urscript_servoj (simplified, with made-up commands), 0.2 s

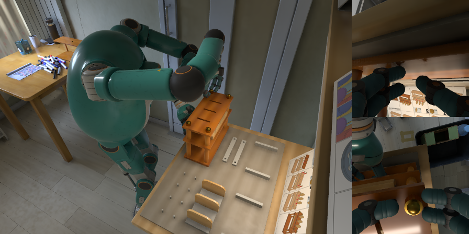R joints 103 51 -76 107 -77 88 -159, 411 -77 189, 0 1 -100, 55 83 1, 24, tips 0 -21 129, 12 20 131, -12 20 131. L joints 74 20 -84 115 -164 62 160, 360 -185 43, 47 -64 -61, 80 60 0, 12, tips 0 15 145, 12 -14 147, -12 -14 147. Torso joints 483. Base. Camera 323 -867 753, -6 75 -66, 100 4 -5
right: servoj([1.7973, 0.8919, -1.3208, 1.8592, -1.3401, 1.5337, -2.7764])
right: rq_move(207)
right: set_thumb([0.000, -0.021, 0.129])
right: set_index([0.012, 0.020, 0.131])
right: set_middle([-0.012, 0.020, 0.131])
left: servoj([1.2955, 0.3559, -1.4680, 1.9987, -2.8613, 1.0797, 2.7940])
left: rq_move(231)
left: set_thumb([0.000, 0.015, 0.145])
left: set_index([0.012, -0.014, 0.147])
left: set_middle([-0.012, -0.014, 0.147])
set_torso([0.483])
set_base([0.000, 0.000, 0.0000])

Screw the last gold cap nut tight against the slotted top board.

right: servoj([1.7994, 0.8927, -1.3218, 1.8569, -1.3397, 1.5337, -2.7617])
right: rq_move(218)
right: set_thumb([0.000, -0.016, 0.129])
right: set_index([0.012, 0.016, 0.131])
right: set_middle([-0.012, 0.016, 0.131])
left: servoj([1.2937, 0.3521, -1.4728, 1.9926, -2.8609, 1.0795, 2.7930])
left: rq_move(224)
left: set_index([0.012, -0.020, 0.149])
set_base([0.000, 0.000, -0.0002])
